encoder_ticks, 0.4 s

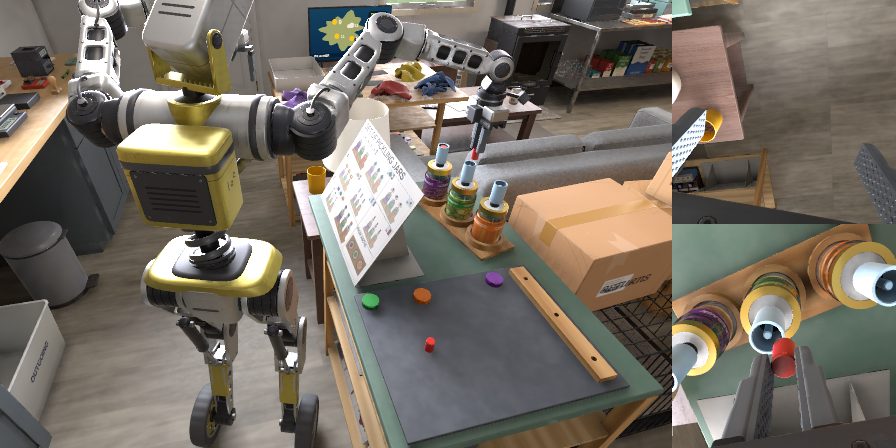R joints 116 20 105 73 59 76 -18, 334 -621 1043, 0 0 -100, -93 -38 0, 18. L joints 121 21 -104 78 -62 93 -125, 478 86 1155, 0 0 -100, 0 100 0, 110. Torso joints 442. Base. Camera -659 -343 1530, 78 8 -62, 11 -99 1
3368,2274,3241,2881,2715,2916,1842,18,3422,2286,861,2941,1347,3111,624,110,442,0,0,2048

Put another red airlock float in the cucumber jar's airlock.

3351,2272,3257,2859,2725,2913,1867,0,3422,2285,861,2940,1347,3111,624,110,442,0,0,2048
